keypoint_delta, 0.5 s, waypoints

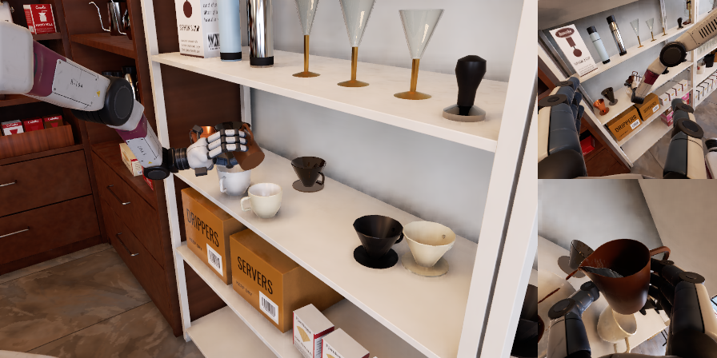R -79 383 1110, 99 -12 6, -6 -78 -62, 59, tips 0 -43 145, 23 33 147, 0 34 147, -23 36 146. L -684 131 1024, 99 8 13, 9 41 -91, 126, tips 0 76 145, 23 -74 147, 0 -74 147, -23 -74 147. Camera 535, -1 39 92, 100 2 0

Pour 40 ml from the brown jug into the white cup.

R502497496497504496508536502t500526495i500487498m500486498r500487498 L500500500
